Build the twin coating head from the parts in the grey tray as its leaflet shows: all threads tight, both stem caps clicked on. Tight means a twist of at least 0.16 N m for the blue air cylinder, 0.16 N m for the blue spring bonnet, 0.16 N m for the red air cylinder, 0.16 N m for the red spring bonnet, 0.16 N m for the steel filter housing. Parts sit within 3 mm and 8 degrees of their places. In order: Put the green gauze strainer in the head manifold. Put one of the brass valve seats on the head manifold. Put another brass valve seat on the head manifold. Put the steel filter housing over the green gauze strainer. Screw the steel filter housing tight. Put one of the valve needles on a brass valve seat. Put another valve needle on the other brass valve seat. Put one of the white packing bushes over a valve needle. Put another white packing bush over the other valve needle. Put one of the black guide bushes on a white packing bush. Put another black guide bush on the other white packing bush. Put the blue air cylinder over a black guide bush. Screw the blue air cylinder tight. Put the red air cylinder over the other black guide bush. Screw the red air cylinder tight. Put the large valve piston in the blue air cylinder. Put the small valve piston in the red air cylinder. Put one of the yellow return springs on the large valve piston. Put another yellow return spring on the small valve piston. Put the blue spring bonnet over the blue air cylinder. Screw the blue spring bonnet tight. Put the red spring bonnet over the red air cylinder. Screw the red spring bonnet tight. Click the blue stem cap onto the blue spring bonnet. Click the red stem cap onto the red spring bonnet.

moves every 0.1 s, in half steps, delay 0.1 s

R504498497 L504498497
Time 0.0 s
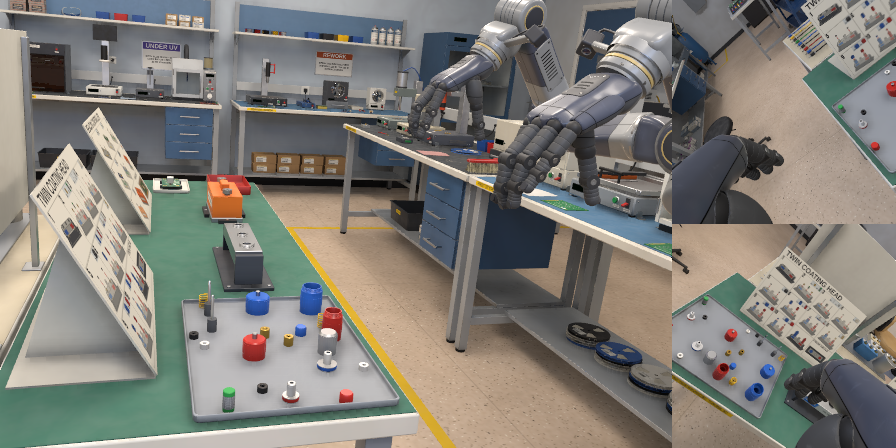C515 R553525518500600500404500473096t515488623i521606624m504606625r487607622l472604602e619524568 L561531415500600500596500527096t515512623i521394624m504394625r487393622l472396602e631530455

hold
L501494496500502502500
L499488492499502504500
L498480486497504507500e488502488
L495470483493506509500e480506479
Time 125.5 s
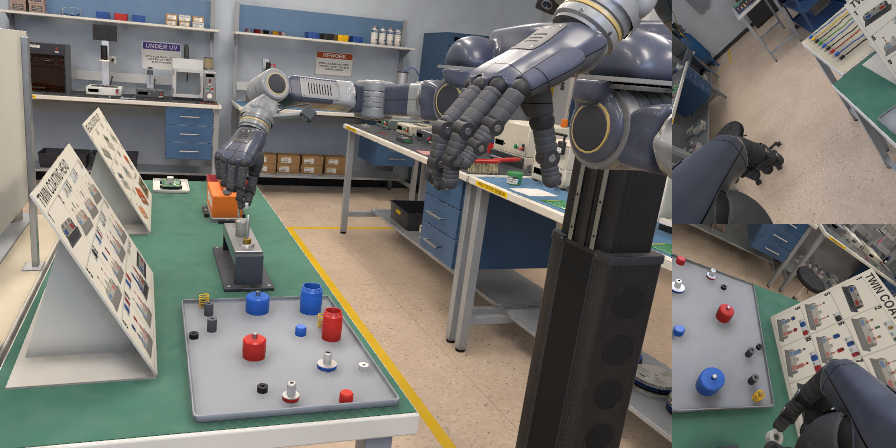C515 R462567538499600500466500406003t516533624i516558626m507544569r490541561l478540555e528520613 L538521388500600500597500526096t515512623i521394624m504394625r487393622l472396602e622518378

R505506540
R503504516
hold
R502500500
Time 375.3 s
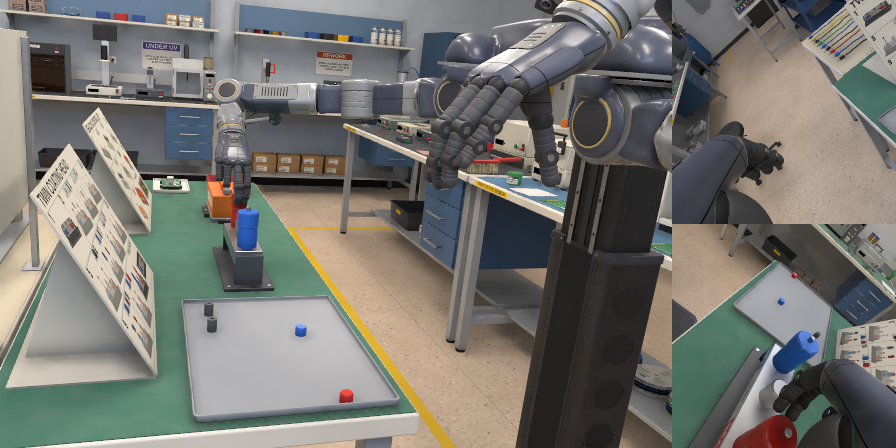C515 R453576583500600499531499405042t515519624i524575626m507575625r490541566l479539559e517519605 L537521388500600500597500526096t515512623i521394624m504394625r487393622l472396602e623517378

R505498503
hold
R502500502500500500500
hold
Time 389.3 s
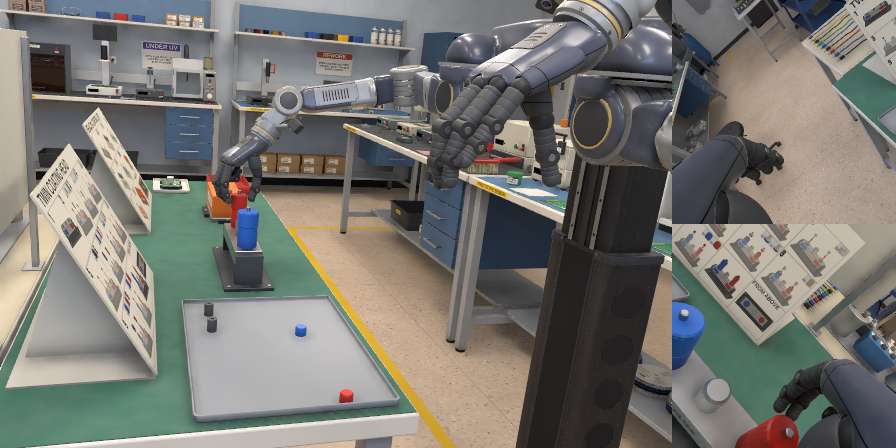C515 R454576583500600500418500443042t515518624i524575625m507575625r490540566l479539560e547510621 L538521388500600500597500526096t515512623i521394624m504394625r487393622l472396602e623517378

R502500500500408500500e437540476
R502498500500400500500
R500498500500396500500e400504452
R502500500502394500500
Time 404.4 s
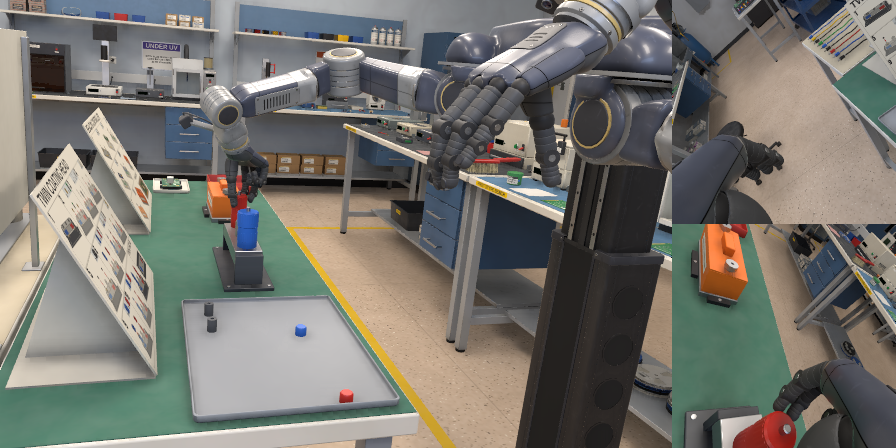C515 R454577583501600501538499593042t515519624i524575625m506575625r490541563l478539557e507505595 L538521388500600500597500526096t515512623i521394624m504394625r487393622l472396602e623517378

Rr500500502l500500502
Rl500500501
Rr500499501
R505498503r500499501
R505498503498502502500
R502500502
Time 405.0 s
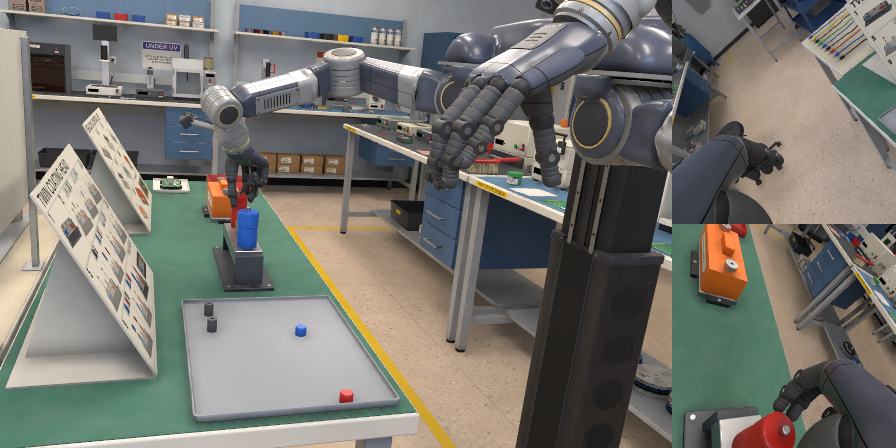C515 R455577583500600501538499592042t515518625i524575625m506575625r490540566l478539559e508505595 L538521388500600500597500526096t515512623i521394624m504394625r487393622l472396602e623517378

R502500500500500500500
hold
R500492500
R496478501
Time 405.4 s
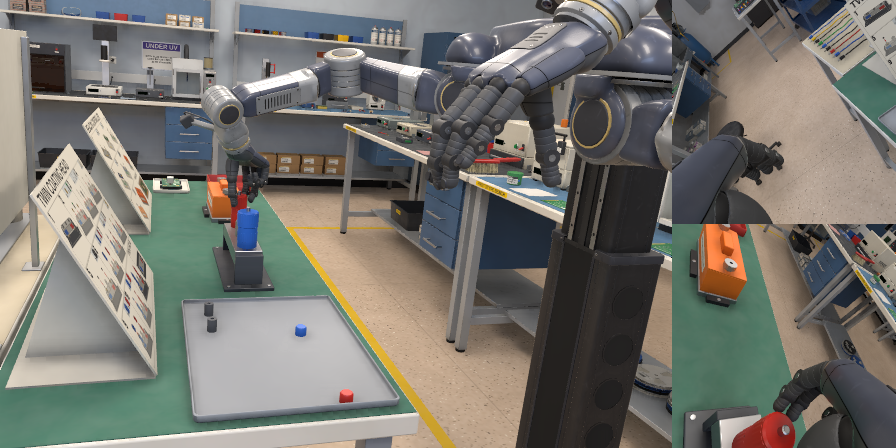C515 R455577583500600500538500592042t515518625i524575625m506575625r490540566l478539559e508505596 L538521388500600500597500526096t515512623i521394624m504394625r487393622l472396602e623517378

R496464501500498500500t500505499i500496500m500496500e499474494
R500452500500494500500t500505499e503460495
R508452486500488500500t500505500i500496500m500495500
R519460466500482500500t500501500i499500500m500499500
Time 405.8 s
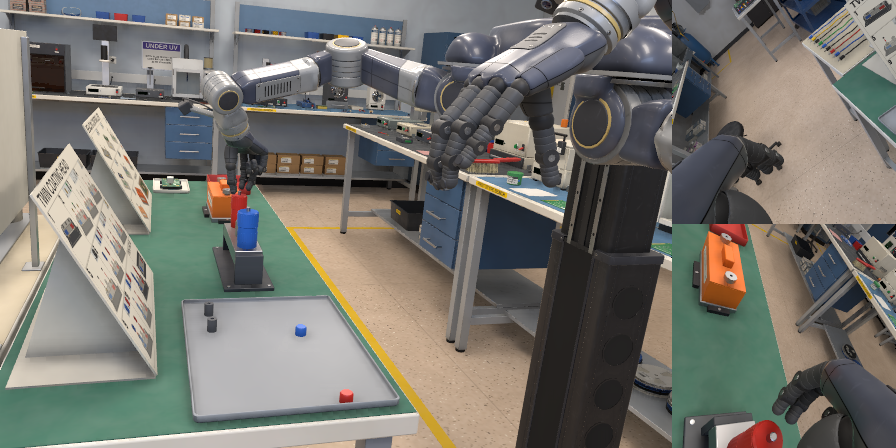C515 R454569582500600500536500593034t515523624i524571625m506572625r490540566l478539559e508500595 L538521388500600500597500526096t515512623i521394624m504394625r487393622l472396602e623517378

R527472445500474500500t500509499i499496500m500496499r500500498l501500499e505492503
R531484430500468500500t500502500i500499500m500499500r500501500l501500500e498508500
R534496425500466500500t501512497i500494499m500494498r500500498l500500499e493506493
R532502428500466500500t500497501i501500501m500500501r500500501l500500501e489496486
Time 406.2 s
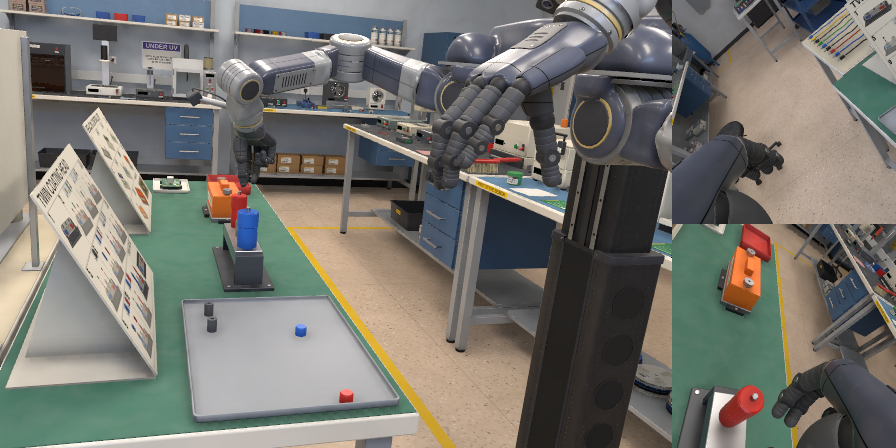C515 R459564570500600500515500599026t515528624i523569625m506568625r490540565l479539559e509497596 L538521388500600500597500526096t515512623i521394624m504394625r487393622l472396602e623517378

R531504430500464500500i500501501m500501501
R531506432498464500500
R532508436498466498500
R530510438500466498500e486486476
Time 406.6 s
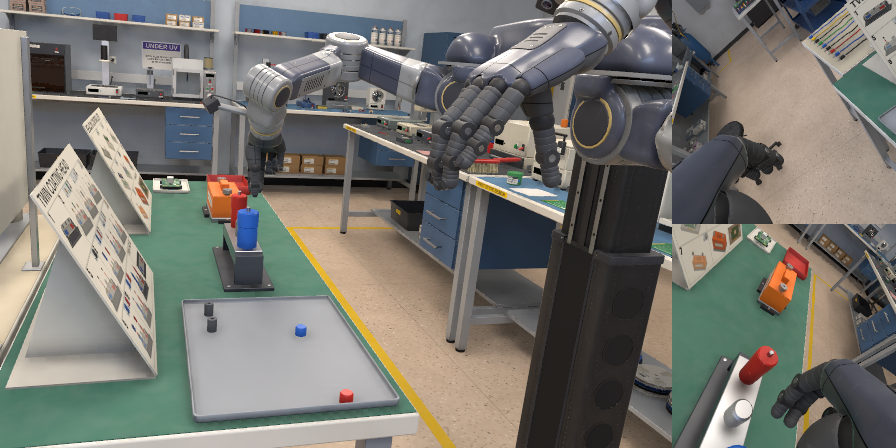C515 R466565554499600500488500599028t515526624i523569626m506568625r490540566l479539560e507497593 L538521388500600500597500526096t515512623i521394624m504394625r487393622l472396602e623517378

R528512438500464500500e485480470
R528512438500464500500e485482470
R526514441500466500500e482490469
R527514443500466500500e484486464
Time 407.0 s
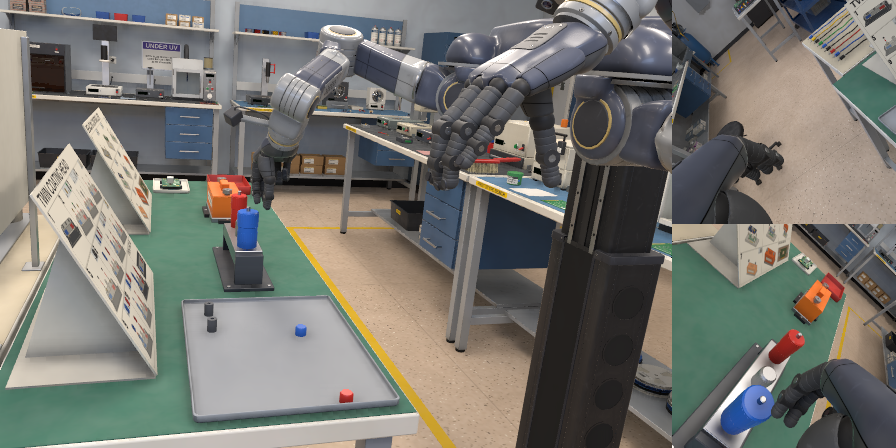C515 R472568540500600501462499593028t515525625i523569626m506568625r490540566l479539560e503494586 L538521388500600500597500526096t515512623i521394624m504394625r487393622l472396602e623517378

R527516443500464498500e484492464
R527516443498464498500e484502466
R527518443498466500500
R527520443500466500500
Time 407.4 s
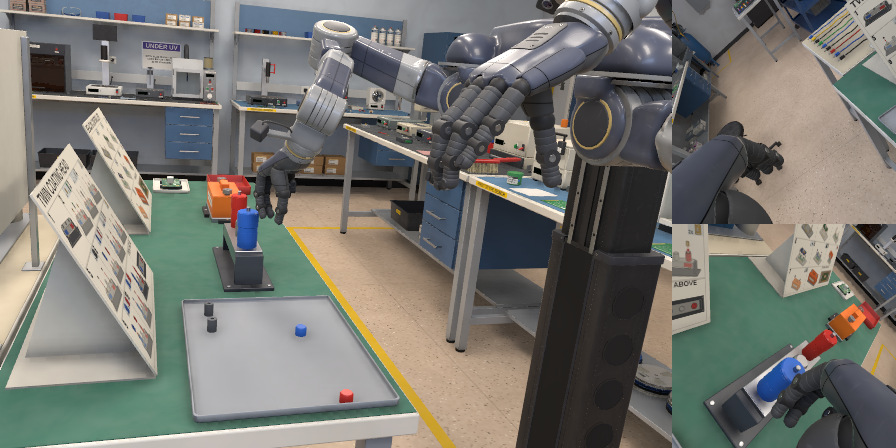C515 R477572527500600500439500579028t515525625i523569626m506568625r490540566l479539560e500493578 L538521388500600500597500526096t515512623i521394624m504394625r487393622l472396602e623517378

R527522443500464500500
R527524443498464500500e483514462
R527526445498464500500e485512460
R527528443500466500500e484514454
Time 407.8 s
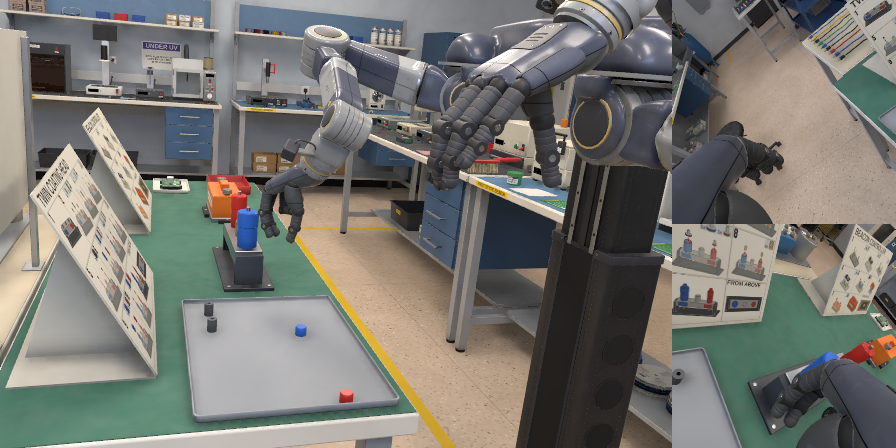C515 R483577514500600500420500560028t515525625i523569626m506568625r490540566l479539560e496496570 L538521388500600500597500526096t515512623i521394624m504394625r487393622l472396602e623517378

R527530443500466500500
R528534440500464500500e486536456
R529540442500464500500
R527546443498464500500
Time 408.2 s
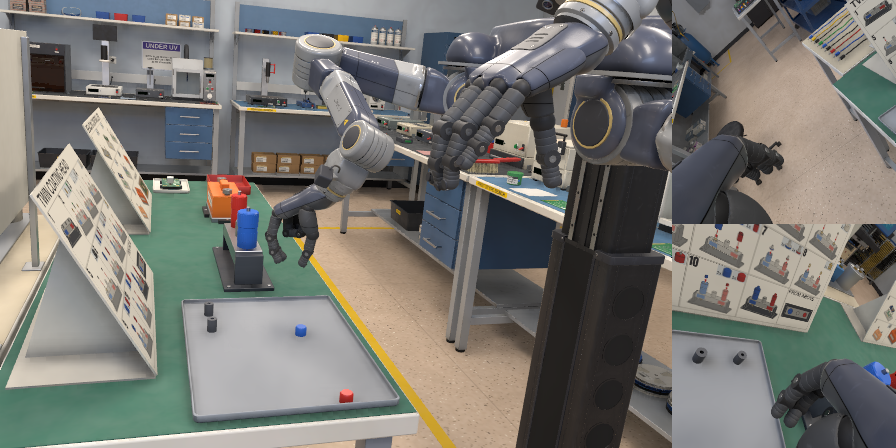C515 R489584501500600501407500537029t515525625i523569626m506568625r490540566l479539560e493501560 L538521388500600500597500526096t515512623i521394624m504394625r487393622l472396602e623517378

R525552447498466500500
R524558451498468500500e497536456
R520554462500474500500e498530462
R512540478500484500500e500524478
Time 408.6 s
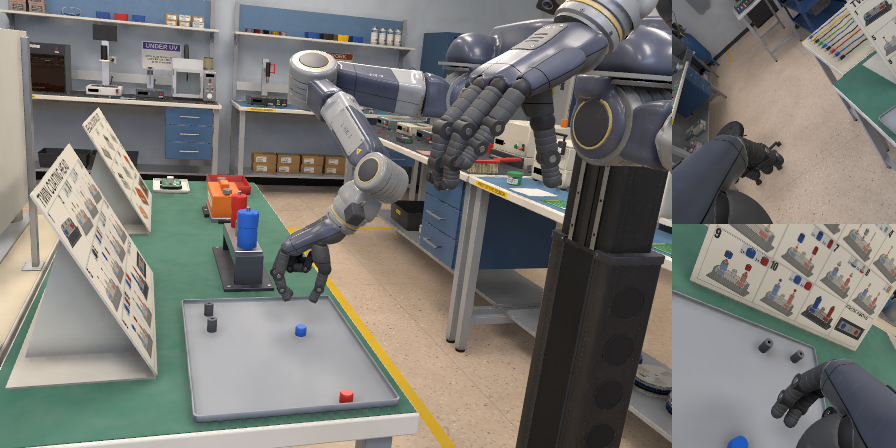C515 R494596489500600501401500513029t515525625i523569626m506568625r490540566l479539560e491509549 L538521388500600500597500526096t515512623i521394624m504394625r487393622l472396602e623517378

R506522489e500510486
R504508499498498500500e500504498
Re500502502
hold
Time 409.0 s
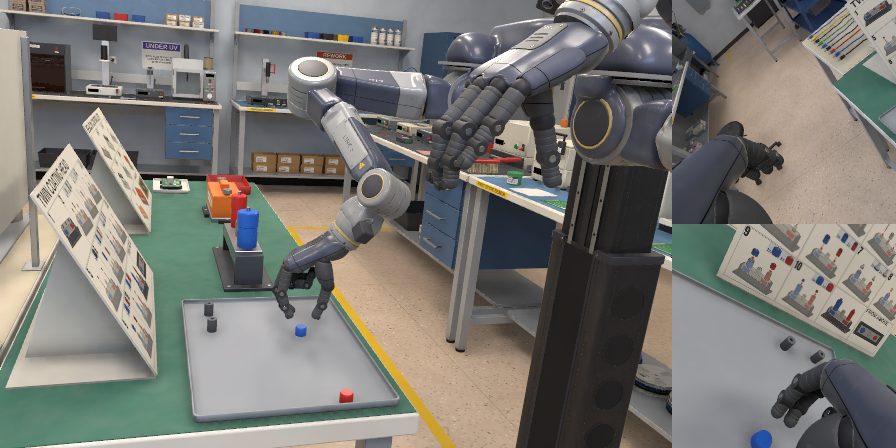C515 R495601487500600500400500507029t515525625i523569626m506568625r490540566l479539560e491513546 L538521388500600500597500526096t515512623i521394624m504394625r487393622l472396602e623517378

R500498502
hold
hold
R498498502
hold
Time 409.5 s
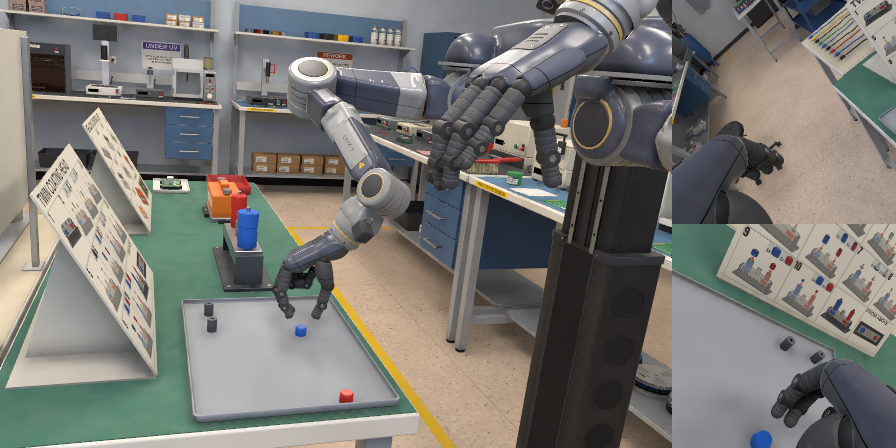C515 R495600487500600500400500508029t515525625i523569626m506568625r490540566l479539560e491513546 L538521388500600500597500526096t515512623i521394624m504394625r487393622l472396602e623517378

hold
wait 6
R503506504
R503514504
R500522502
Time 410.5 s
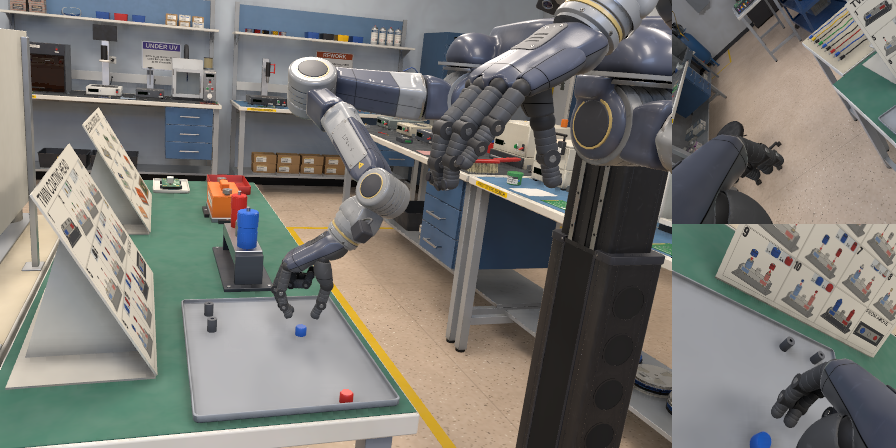C515 R494601487500600500400500508029t515525625i523569626m506568625r490540566l479539560e491513546 L538521388500600500597500526096t515512623i521394624m504394625r487393622l472396602e623517378

R500528502
R502524502
R502516502
Re500500498
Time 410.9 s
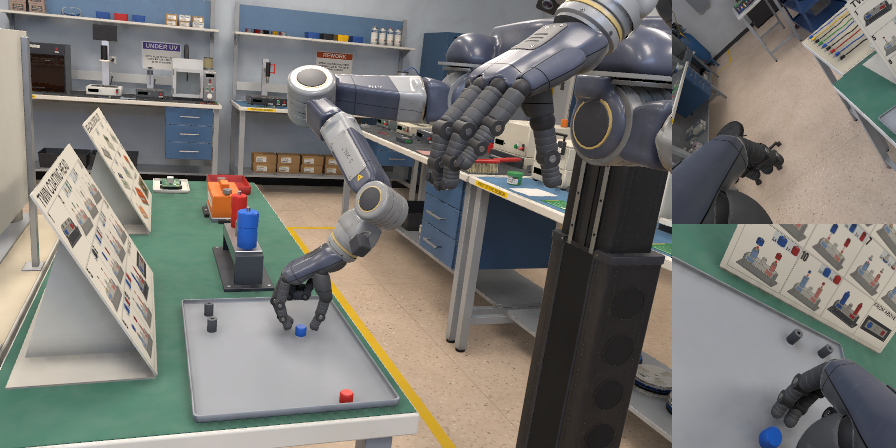C515 R494606487500600500400500508029t515525625i523569626m506568625r490540566l479539560e491517545 L538521388500600500597500526096t515512623i521394624m504394625r487393622l472396602e623517378

hold
hold
Rt500505500i500494500m500496500
Rt500506500m500495500
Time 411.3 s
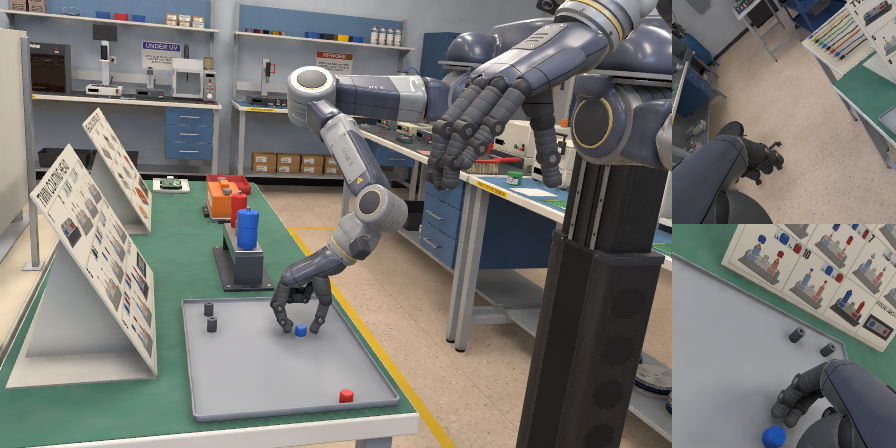C515 R494607487500600500400500508029t515525625i523569626m506568625r490540566l479539560e491517545 L538521388500600500597500526096t515512623i521394624m504394625r487393622l472396602e623517378

Ri500493500m500495500
Rt500505500i500493500m500495500
Rt500505500i500493500m500495500
Rt499500500i500497499m500495500
